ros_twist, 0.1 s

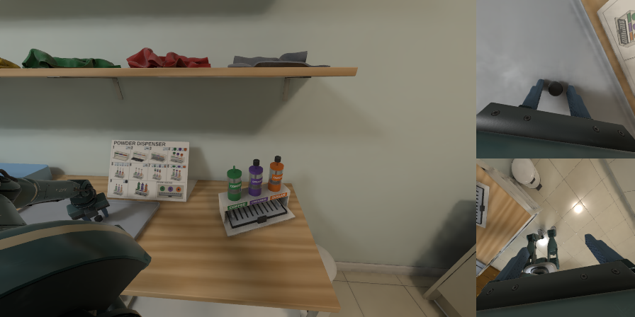R 404 -255 497, 0 0 -100, 0 -100 0, 110. L 176 827 21, 9 33 -94, 98 -21 2, 46. Base. Head 34 27. Camera 105 52 554, 74 50 -45, 56 -83 0

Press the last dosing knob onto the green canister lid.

right_twist: {linear: {x: 0.000, y: 0.000, z: 0.000}, angular: {x: 0.00, y: 0.00, z: 0.00}}
right_gripper: {position: 0.110}
left_twist: {linear: {x: 0.000, y: 0.000, z: 0.000}, angular: {x: 0.00, y: 0.00, z: 0.00}}
left_gripper: {position: 0.046}
cmd_vel: {linear: {x: 0.000, y: 0.000}, angular: {z: 0.00}}
head: {pan: 0.00, tilt: 0.00}
